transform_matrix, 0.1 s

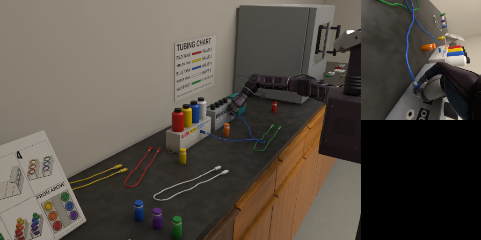R 624 -311 56, 51 -4 -86, -7 99 -9, 0, tips 15 31 103, 14 50 105, 5 37 53, -8 36 48, -18 35 43. Base. Camera -93 1265 653, 52 -78 -35, -83 -56 1
matrix: -0.856 -0.069 0.513 0.624 -0.104 0.994 -0.041 -0.311 -0.507 -0.089 -0.857 0.056; gripper: 0.000; thumb: 0.015 0.031 0.103; index: 0.014 0.050 0.105; middle: 0.005 0.037 0.053; ring: -0.008 0.036 0.048; little: -0.018 0.035 0.043
base: 0.000 0.000 0.000

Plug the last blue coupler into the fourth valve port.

matrix: -0.854 -0.066 0.516 0.628 -0.103 0.994 -0.044 -0.312 -0.510 -0.090 -0.856 0.055; thumb: 0.016 0.056 0.092; index: 0.018 0.024 0.091; little: -0.018 0.034 0.043
